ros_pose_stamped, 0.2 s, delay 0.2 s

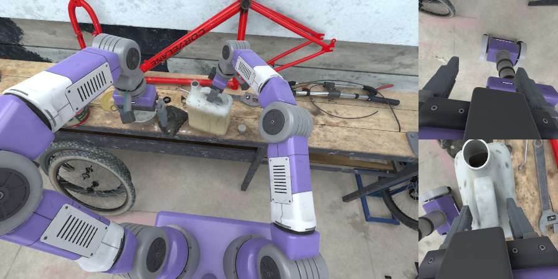R 613 56 236, 7 31 -95, 98 -22 0, 60. L 364 228 381, 0 0 -100, 0 -100 0, 94. Camera 35 7 890, 48 5 -87, 11 -99 0
right_pose: {position: {x: 0.6132, y: 0.0557, z: 0.2357}, orientation: {x: -0.769, y: -0.618, z: -0.126, w: 0.100}}
right_gripper: {position: 0.0596}
left_pose: {position: {x: 0.3639, y: 0.2280, z: 0.3813}, orientation: {x: 1.000, y: 0.000, z: 0.000, w: 0.000}}
left_gripper: {position: 0.0940}

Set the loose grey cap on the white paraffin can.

right_pose: {position: {x: 0.6041, y: 0.0182, z: 0.2791}, orientation: {x: -0.785, y: -0.597, z: -0.135, w: 0.098}}
right_gripper: {position: 0.0626}
left_pose: {position: {x: 0.3640, y: 0.2280, z: 0.3814}, orientation: {x: 1.000, y: 0.000, z: 0.000, w: 0.000}}
